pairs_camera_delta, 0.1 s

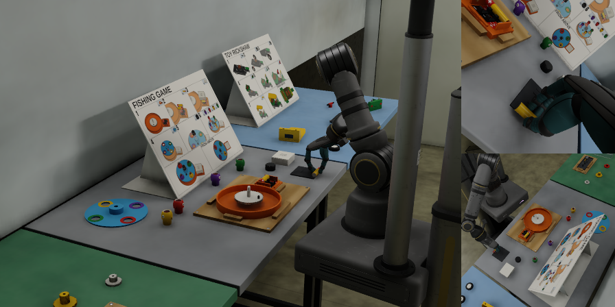R 257 47 1924, 0 93 36, -89 -16 42, 9, tips 13 26 105, 20 48 106, 5 48 106. Base. Camera 761, 0 -93 -36

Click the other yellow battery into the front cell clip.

position x=-5 y=-25 z=-13 grip=-9 thumb thumb_x=+1 thumb_y=+6 thumb_z=-1 index index_x=+0 index_y=-2 index_z=-1 middle middle_x=+0 middle_y=-3 middle_z=-1
